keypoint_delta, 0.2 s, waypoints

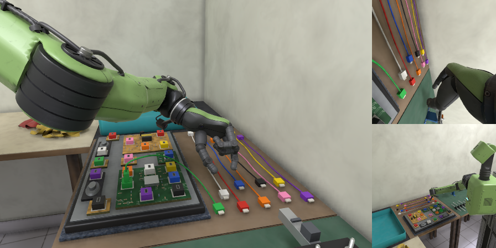R 77 255 471, 21 66 -72, 97 -3 26, 16, tips 15 25 124, 15 68 125, 7 44 74, -10 40 66. Base. Camera 359, 0 32 95, 100 1 0

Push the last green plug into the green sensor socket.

R499541501503499499502498499t500500500i500500500m500500500r500500499 B500500500
